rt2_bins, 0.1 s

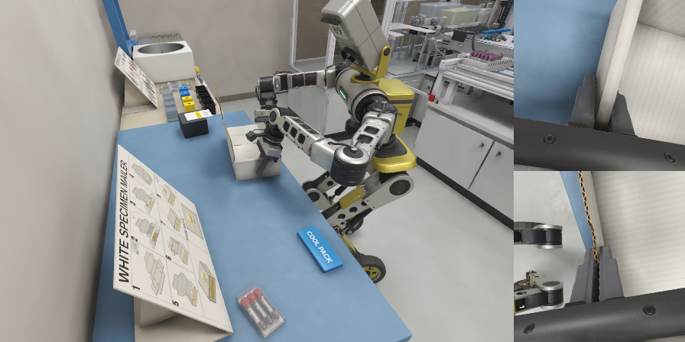R 391 83 843, -6 41 -91, 98 21 3, 3. L 443 240 813, 36 7 -93, 23 -97 2, 10. Base. Camera 440 1047 1399, 1 -81 -59, -100 1 -3

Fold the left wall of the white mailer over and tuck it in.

0 128 128 128 128 128 128 255 128 128 128 128 128 128 242 128 128 128
